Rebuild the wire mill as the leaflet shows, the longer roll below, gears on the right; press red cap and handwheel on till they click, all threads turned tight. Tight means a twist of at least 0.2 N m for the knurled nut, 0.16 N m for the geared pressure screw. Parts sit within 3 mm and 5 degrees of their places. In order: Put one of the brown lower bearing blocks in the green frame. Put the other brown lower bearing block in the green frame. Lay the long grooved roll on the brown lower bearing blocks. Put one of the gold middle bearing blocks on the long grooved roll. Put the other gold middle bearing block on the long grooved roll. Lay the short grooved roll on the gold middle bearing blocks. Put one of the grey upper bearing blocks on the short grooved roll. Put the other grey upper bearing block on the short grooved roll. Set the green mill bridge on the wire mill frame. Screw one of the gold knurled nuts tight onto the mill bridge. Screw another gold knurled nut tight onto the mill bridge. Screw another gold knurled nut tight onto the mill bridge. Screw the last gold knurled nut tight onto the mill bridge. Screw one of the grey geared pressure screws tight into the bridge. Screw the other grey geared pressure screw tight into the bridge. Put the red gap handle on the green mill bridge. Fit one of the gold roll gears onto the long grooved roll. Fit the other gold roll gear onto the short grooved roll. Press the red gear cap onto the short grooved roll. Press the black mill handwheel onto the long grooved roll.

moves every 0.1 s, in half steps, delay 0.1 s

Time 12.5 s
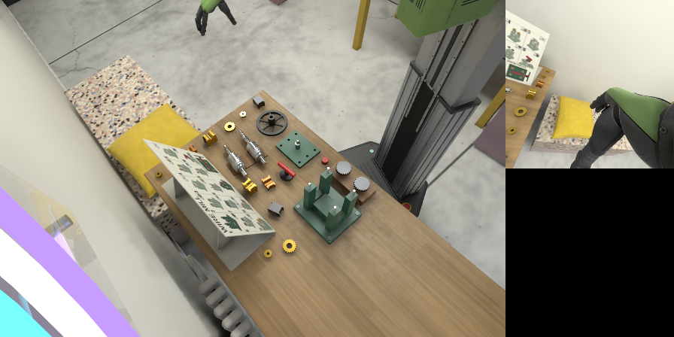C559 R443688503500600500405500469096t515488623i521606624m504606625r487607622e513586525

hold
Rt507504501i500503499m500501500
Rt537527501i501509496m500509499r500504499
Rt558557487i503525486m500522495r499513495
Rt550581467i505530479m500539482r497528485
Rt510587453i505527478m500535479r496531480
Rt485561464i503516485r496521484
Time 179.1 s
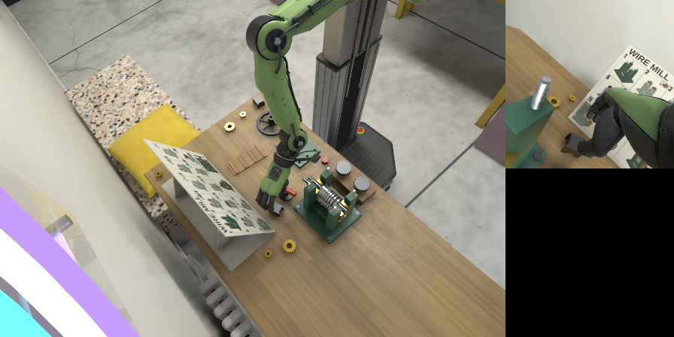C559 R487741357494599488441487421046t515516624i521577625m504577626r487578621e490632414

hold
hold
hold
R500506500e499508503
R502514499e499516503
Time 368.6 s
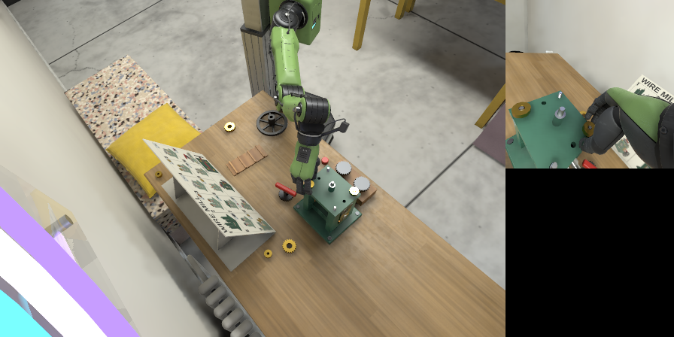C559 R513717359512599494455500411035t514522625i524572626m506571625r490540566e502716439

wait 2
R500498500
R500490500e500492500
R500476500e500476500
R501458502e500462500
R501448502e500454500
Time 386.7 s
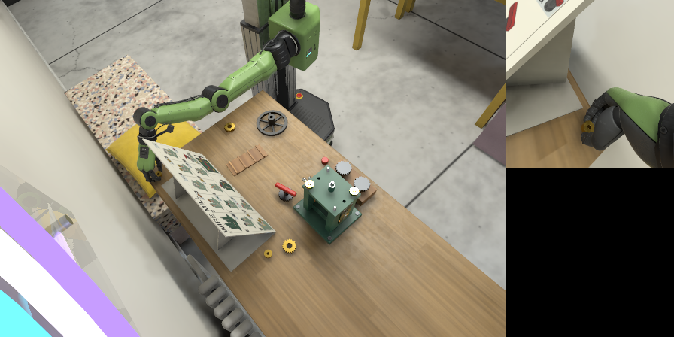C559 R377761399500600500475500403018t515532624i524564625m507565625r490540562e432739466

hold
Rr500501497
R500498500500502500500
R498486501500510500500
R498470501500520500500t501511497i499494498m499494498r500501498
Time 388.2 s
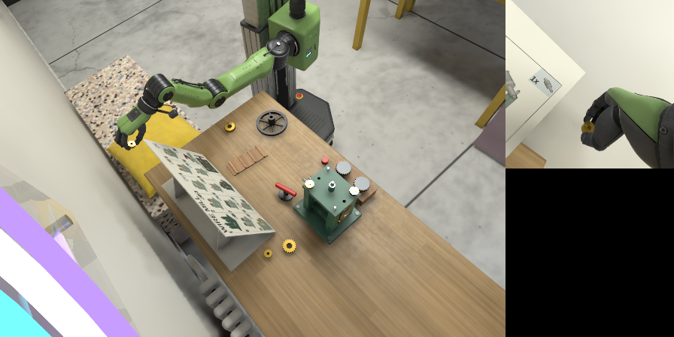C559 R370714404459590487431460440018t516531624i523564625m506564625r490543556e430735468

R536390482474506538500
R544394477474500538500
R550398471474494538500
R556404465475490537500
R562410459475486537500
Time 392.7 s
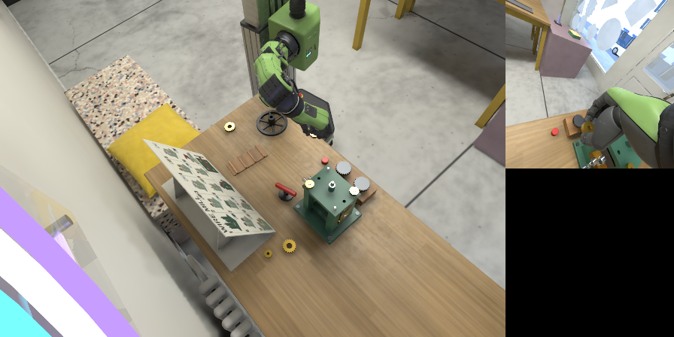C559 R518707396500600500599500486018t516531624i523564625m506564625r490543556e488694457

B508500506
R500500500 B521500517
B536501530
R511504496 B548502540
B556502546
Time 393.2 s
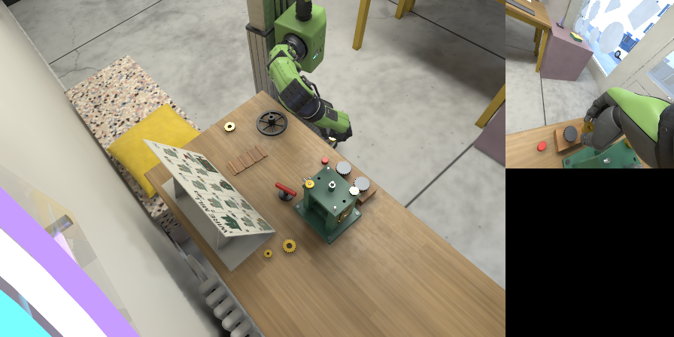C559 R537707390501600500600499492018t516531624i523563625m506564625r490543556e499694451

R505500501 B559502547
B558502546
B552502542
B541501534
R495496503t499511497i500494499 B527501522
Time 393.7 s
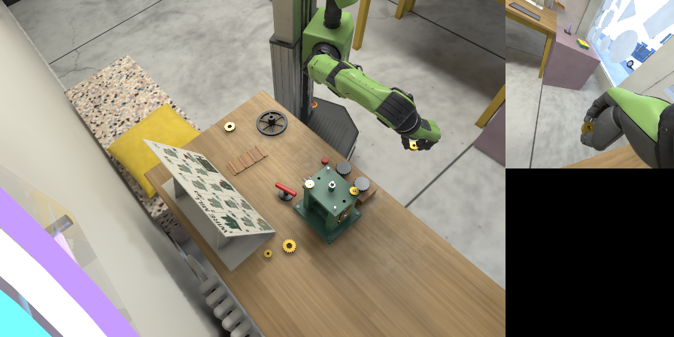C559 R591708380500600500600500509018t516531624i523564625m506564625r490543556e543694434

B513500509
R489496502 B503500494
B499500478
B499500461
R497500499 B500500447
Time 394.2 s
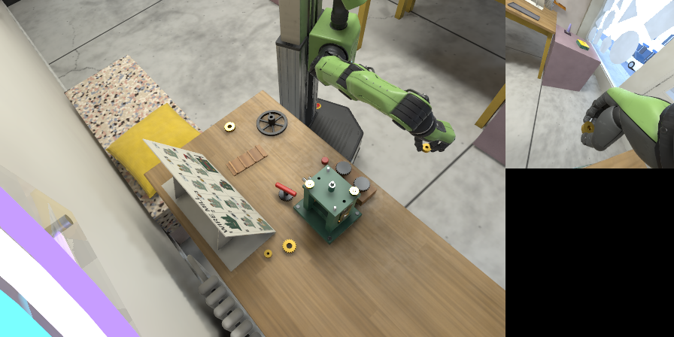C559 R592707377500600500600500508018t515531624i524563625m506564625r490543556e552694431

B500500437
R497498499 B500500431
B500500429
R498498501t502511497 B500500431
B500500437
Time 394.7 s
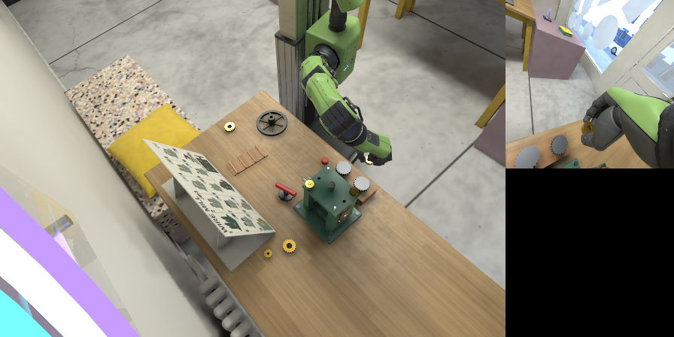C559 R546707370500600500598500481018t515531624i524563625m506564625r490543556e519694433

B500500447
R503500501 B500500460
R504500500 B500500475
R507500500
hold
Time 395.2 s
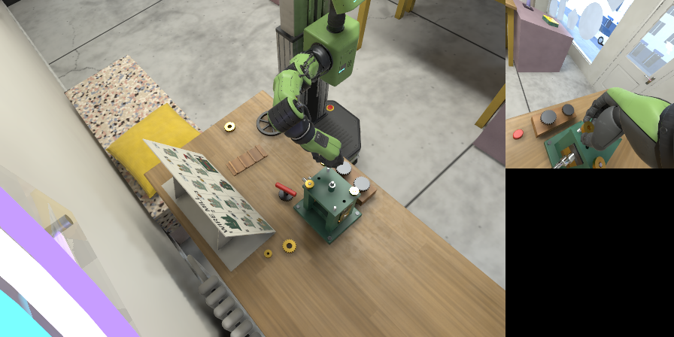C559 R523707371501600500595499468018t515531624i524563625m506564625r490543556e506694437

hold
hold
hold
hold
hold
hold
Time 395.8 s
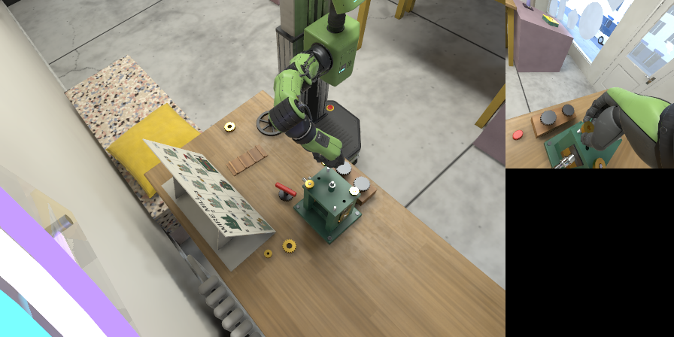C559 R524707371500600500595500469018t515531624i524563625m506564625r490543556e506694437

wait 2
R506506499500498500500
R510512497499496498500
R510514497501496497500
R510514497501498497500
R508512498
R504508500500496500500
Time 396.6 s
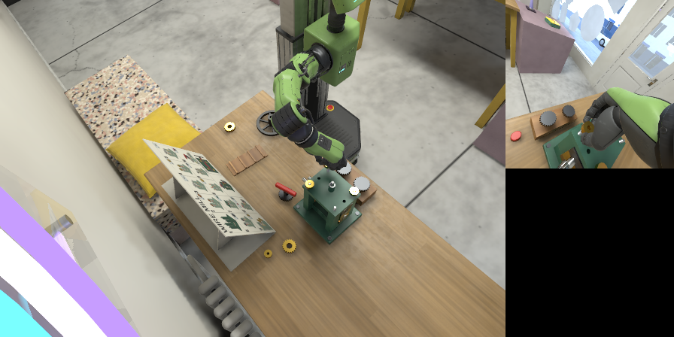C559 R526710371502600500596499471018t515531624i524563625m506564625r490543556e504693438

R500508500
R501506502499496498500
R501504502
hold
hold
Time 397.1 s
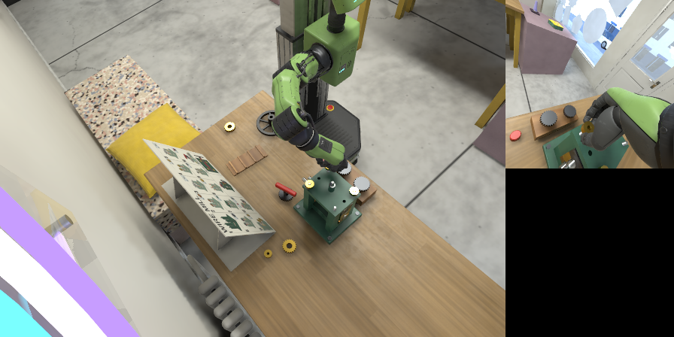C559 R527712370502600500596498474018t515531624i524563625m506564625r490543556e503693439

R502500499
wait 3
R500500500501500502500
R500502500501498502500
R500502500
R500502500500498500500
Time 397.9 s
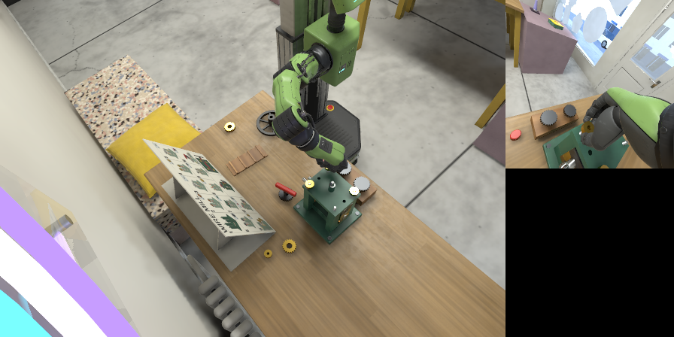C559 R527713370502600500597499474018t515531624i524563625m506564625r490543556e503693438

R500504500
R500506500501496502500
R500506500
R501506502500496500500
R500508500
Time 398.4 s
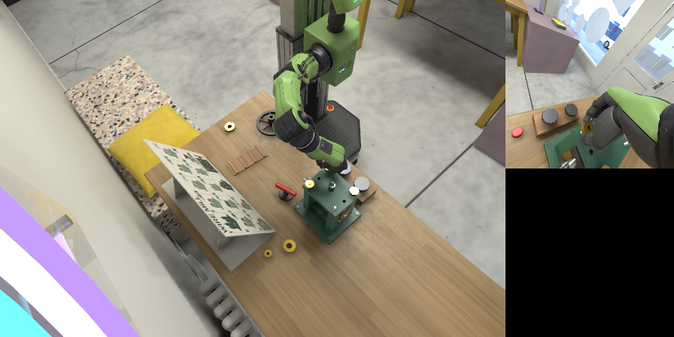C559 R527714370501600500597499476018t516531624i524563625m506564625r490543556e503694438

R500506500500498500500
R500506500500496500500
R500508500
R500506500500498500500
hold
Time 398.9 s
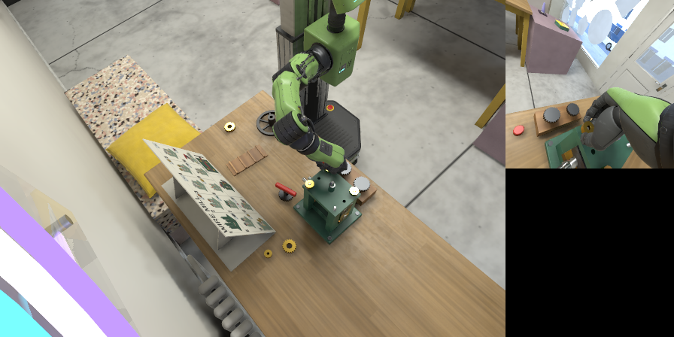C559 R527716370501600501598499479018t516531624i524563625m506564625r490543556e503694438

hold
R508500502t500506499i499497499m500497499
R515498505501498502500t499500500i500499500m500500501
R519498512503496501500t500499500i500502500m500502500
R516500519504492500500t501499499i500505500m500504500
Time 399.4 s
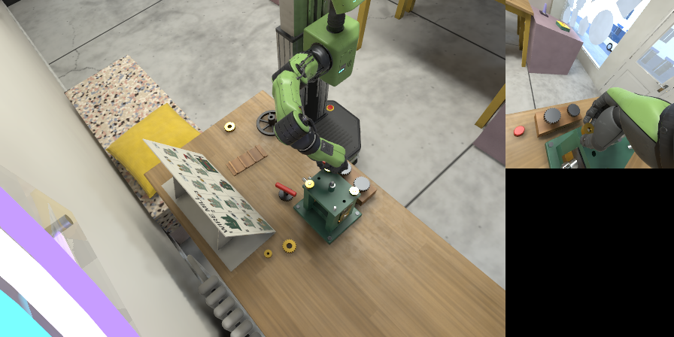C559 R528716371501600501598500480021t514527625i524562625m506563626r490543556e503694438

R490498527508490498500t502500499i500506500m500505500
R465500527511490498500t501499499i500507500m500505500r500499502
R465500504503498501500i500504500r500499505
R482502481494506501500r500499505
R490500467489512502500r500499506
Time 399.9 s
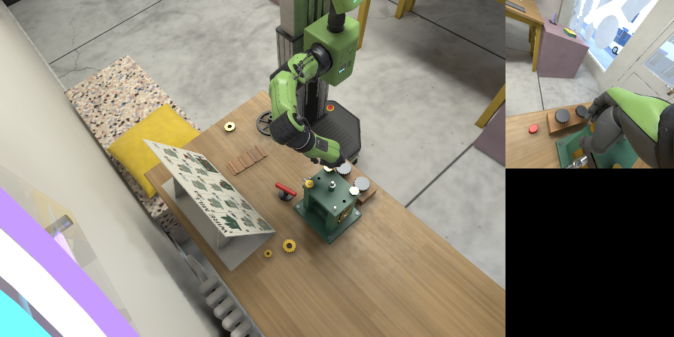C559 R524715374501600504599500485035t516524624i524570625m507576627r490542560e501695438

R487502461489514502500m499493498r500499505
R486502460488516503500m499490497r500499504
R491502461488516503500m499491498
R523502468490512503500i498490499m500497500
R554500482i499491499m500501501
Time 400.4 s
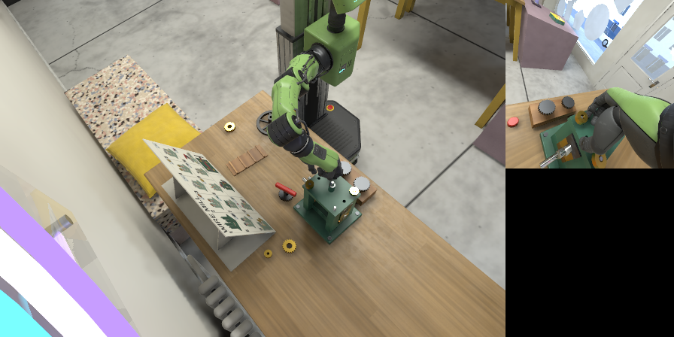C559 R522716365499600495596499473032t516523624i524573626m506568624r490540566e504697436

R552498507500500500500i500498500m500503501
R528498525506492499500i500501500
R507500533510488497500
R508500537510488497500t504501501
R512498541511488498500t508503501i500501500
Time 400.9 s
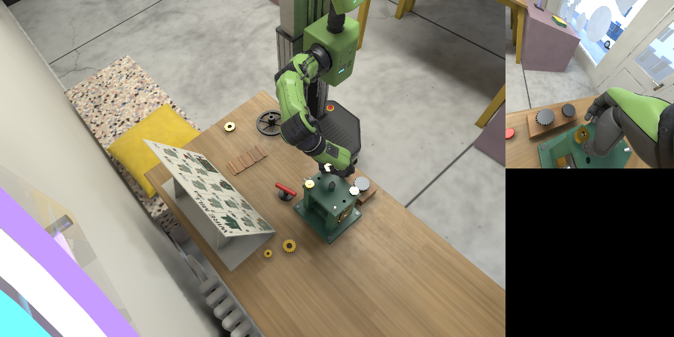C559 R530716369500600499598500478036t508519624i523570625m506570625r490540566e505693438

R509498539511488498500t510508500
R478498529511488498500t508511499
R445502516508492498500t502505499
R450502494502500499500t499500500
R477502476494508501500t497498500
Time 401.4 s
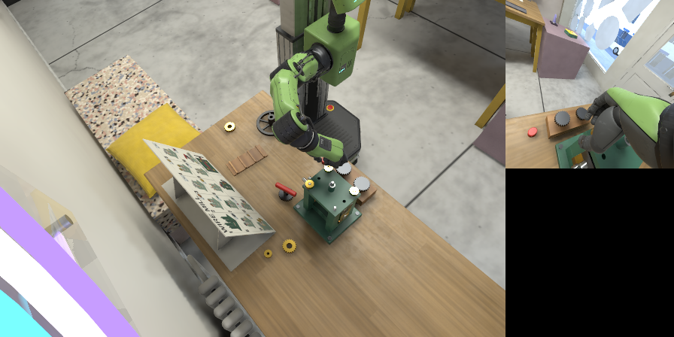C559 R525716376502600506599499487031t518525624i523570625m506572626r490540566e501693439

R492500466490512503500
R489502460489514504500m499492498
R486502460488516503500m499490497
R491500461488516503500i499494499m500491497
R521500469491512501500i498490499m500498499
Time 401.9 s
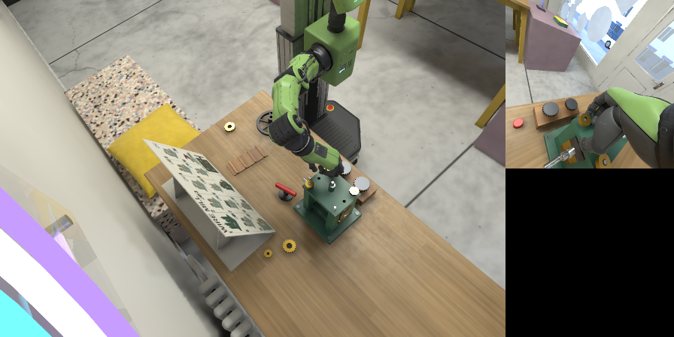C559 R523716367499600497597500476035t515523624i525578626m506569625r490540566e503697436

R554500482494506501500i499491499m500502501
R552498507500498500500i500498500
R528500525506492499500i500501500m500502501
R509500532510488497500
R508500537511488498500i500502500
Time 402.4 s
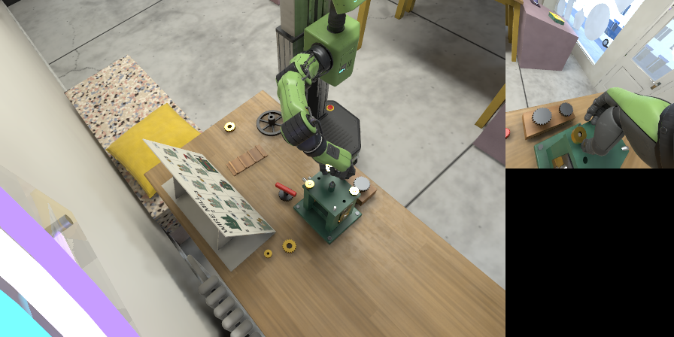C559 R531716367500600497597500476033t509522624i524569625m506570625r490540566e505694438

R511498540511488498500t509503501
R507498540511488498500t512508500
R478498529510488497500t509512500
R446500515508492498500t502506499
R450502494502500499500t498500500
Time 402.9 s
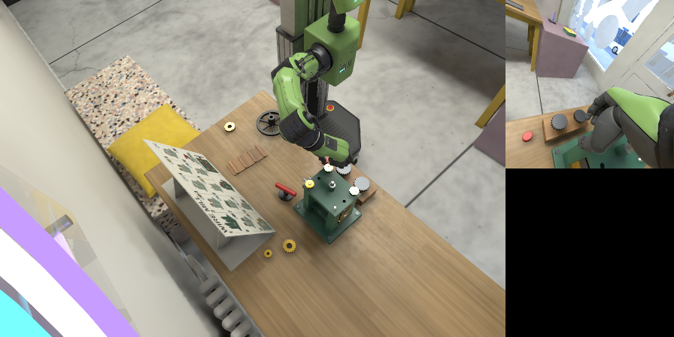C559 R529716376501600505599500487031t518525624i524571625m506570625r490540566e502692440

R475502477494508501500t497498500
R490500467490512503500
R489502460489514504500m499492498
R486502460488516503500m499490497
R491502461489516502500i499494500m499491498
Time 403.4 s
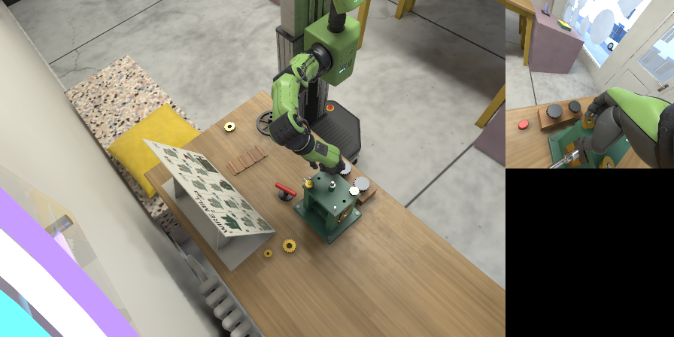C559 R523716370500600499598500479037t515524624i525578626m507573626r490540566e503696437

R521502469492512502500i498490499m500498499
R554500482494506501500i498490499m500501501
R553498504500498500500i500498500m500503501
R529500522506492499500i500501500
R510500533510488497500
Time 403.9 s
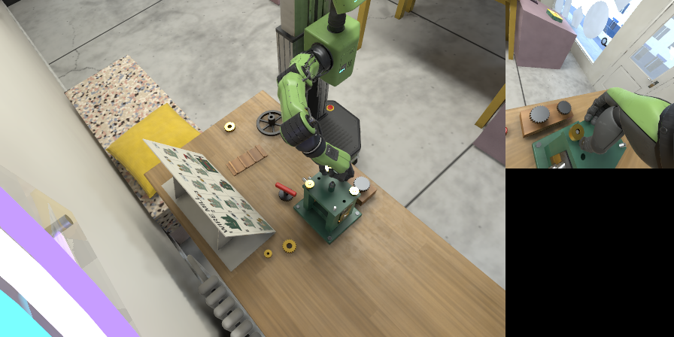C559 R530716366499600496596500474032t514522624i523568625m506570625r490540566e506695437

R509498539511488498500
R511498540511488498500t508503500i500501500
R509498539511488498500t511508500
R478500529510488497500t509511499
R446500515508492498500t503506500
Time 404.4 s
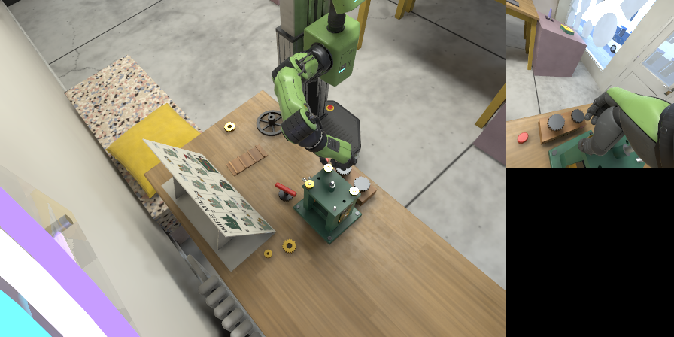C559 R532716375501600504599500485033t516522624i523570625m506570625r490540566e502691440

R450502494502500499500t498500500
R475502477494508501500
R490500467490512503500m500496499
R489502460489514504500t499499500m499492498
R486502460488516503500m499490498
